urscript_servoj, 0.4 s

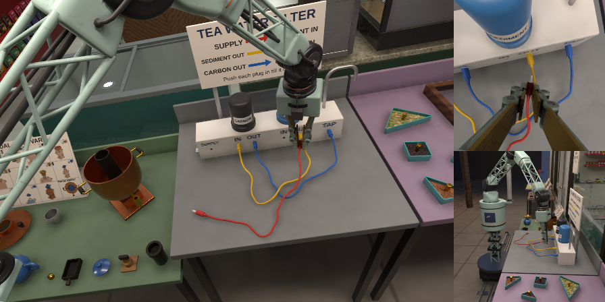R joints -39 56 79 4 38 -34, 770 613 107, 5 10 -99, 94 -34 2, 13. Torso joints 216. Camera 597 -95 832, -8 70 -71, 99 -5 -15
servoj([-0.6757, 0.9812, 1.3860, 0.0707, 0.6715, -0.6010])
rq_move(235)
set_torso([0.216])

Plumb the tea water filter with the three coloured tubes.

servoj([-0.7150, 1.0174, 1.3756, 0.1197, 0.6820, -0.9067])
rq_move(255)
